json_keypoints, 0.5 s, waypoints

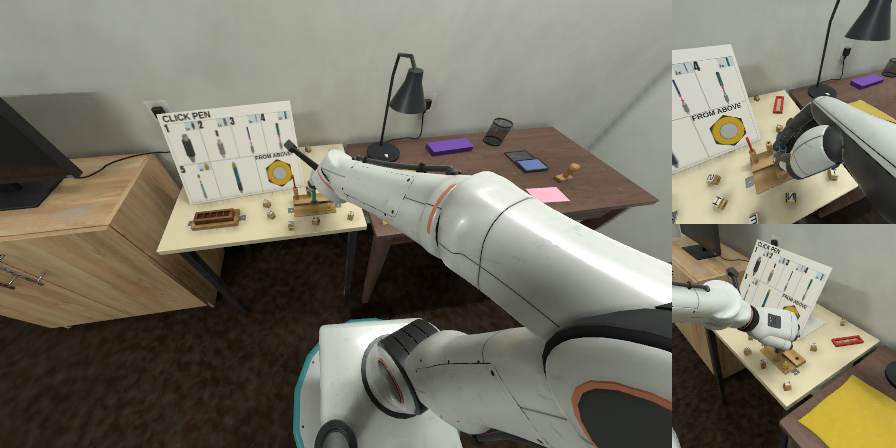R 557 185 123, 31 48 -82, 84 -55 0, 2, tips 22 55 176, 33 74 177, 9 82 178, -14 61 80, -31 59 72. Base. Camera 16 151 605, 62 -5 -78, -7 -100 0
{"arm": {"points": [519.2, 127.5, 221.2, 547.3, 190.9, 122.6, 565.8, 178.8, 122.6], "thumb": [22.4, 54.8, 175.6], "index": [33.2, 74.2, 177.1], "middle": [9.2, 82.3, 178.3], "ring": [-14.3, 60.9, 79.6], "little": [-31.0, 59.3, 72.2]}, "base": [0.0, 0.0, 0.000]}

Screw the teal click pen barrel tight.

{"arm": {"points": [507.0, 138.4, 220.4, 548.1, 193.8, 121.7, 562.1, 179.5, 121.5], "thumb": [26.8, 74.6, 168.4], "index": [31.4, 67.4, 174.1], "middle": [7.2, 64.6, 169.9], "ring": [-14.9, 60.8, 79.3], "little": [-30.4, 59.2, 72.2]}, "base": [0.2, 0.0, 0.000]}
